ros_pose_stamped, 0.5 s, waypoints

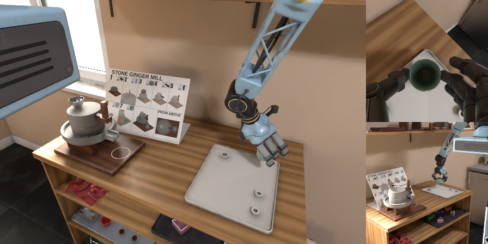R 653 -456 103, 29 -46 -84, -82 -57 3, 53, tips 0 -43 176, 30 50 178, 0 33 178, -30 50 178. Camera -44 -301 596, 83 20 -51, 24 -97 2
pose: {position: {x: 0.6533, y: -0.4563, z: 0.1028}, orientation: {x: 0.854, y: -0.439, z: 0.241, w: 0.143}}
gripper: {position: 0.0534}
thumb: {thumb_x: 0.0000, thumb_y: -0.0434, thumb_z: 0.1760}
index: {index_x: 0.0303, index_y: 0.0502, index_z: 0.1782}
middle: {middle_x: 0.0000, middle_y: 0.0334, middle_z: 0.1780}
ring: {ring_x: -0.0303, ring_y: 0.0498, ring_z: 0.1779}

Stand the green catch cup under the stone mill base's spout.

pose: {position: {x: 0.6254, y: -0.3438, z: 0.1087}, orientation: {x: 0.920, y: -0.277, z: 0.259, w: 0.098}}
gripper: {position: 0.0388}
thumb: {thumb_x: 0.0000, thumb_y: -0.0363, thumb_z: 0.1750}
index: {index_x: 0.0303, index_y: 0.0501, index_z: 0.1782}
middle: {middle_x: 0.0000, middle_y: 0.0218, middle_z: 0.1752}
ring: {ring_x: -0.0303, ring_y: 0.0497, ring_z: 0.1780}
